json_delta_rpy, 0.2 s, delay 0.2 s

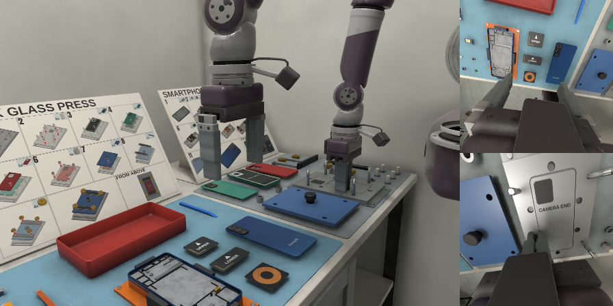R 349 -65 28, 1 0 -100, 2 -100 0, 9. L 371 309 175, 1 0 -100, 2 -100 0, 94. Base. Camera 38 686 322, 65 -72 -25, -75 -66 -4

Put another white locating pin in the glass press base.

{"right": {"position": {"x": -0.3, "y": 0.3, "z": 1.8}, "grip": 0.27}}
